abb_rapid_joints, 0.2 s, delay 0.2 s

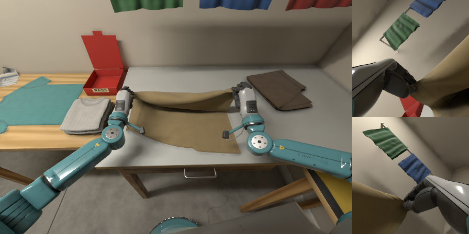R joints 19 63 -50 120 -67 -67 113, 516 -332 1014, 92 -17 -35, 34 -7 94, 0, tips 16 38 125, 22 52 126, 5 51 126. L joints 43 24 -61 87 -60 -42 101, 643 79 953, 85 -16 -51, -50 9 -86, 2, tips 15 -37 124, 22 -53 126, 6 -54 126. Torso joints 318. Base. Head -12 50. Camera 140 -16 1369, 63 -13 -77, -21 -98 0
T_ROB_R: MoveAbsJ [18.8,63.1,-50.0,120.4,-67.1,-67.5,113.4], vmax, fine, tool0;
T_ROB_R: g_MoveTo 0.0;
T_ROB_R: Set_thumb [16.1,37.7,125.2];
T_ROB_R: Set_index [21.5,52.0,126.2];
T_ROB_R: Set_middle [4.8,51.3,125.7];
T_ROB_L: MoveAbsJ [42.5,23.9,-61.0,87.4,-60.3,-41.6,100.8], vmax, fine, tool0;
T_ROB_L: g_MoveTo 1.6;
T_ROB_L: Set_thumb [15.1,-36.8,124.1];
T_ROB_L: Set_index [21.6,-53.3,126.4];
T_ROB_L: Set_middle [6.4,-53.6,125.5];
Set_torso [318.0];
Set_base [0.0,0.0,0.0];
Set_head [-11.9,50.0];

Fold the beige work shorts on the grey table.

T_ROB_R: MoveAbsJ [11.2,61.9,-53.2,119.1,-76.5,-73.1,117.9], vmax, fine, tool0;
T_ROB_R: Set_thumb [19.7,75.5,105.6];
T_ROB_R: Set_index [18.3,26.2,113.0];
T_ROB_R: Set_middle [5.0,39.2,118.8];
T_ROB_L: MoveAbsJ [38.6,25.5,-61.8,89.6,-64.4,-43.3,103.4], vmax, fine, tool0;
T_ROB_L: g_MoveTo 0.0;
T_ROB_L: Set_thumb [19.8,-71.0,107.1];
T_ROB_L: Set_index [18.5,-27.1,113.2];
T_ROB_L: Set_middle [5.2,-41.5,118.9];
Set_base [-0.1,0.0,0.0];
Set_head [-11.9,49.9];
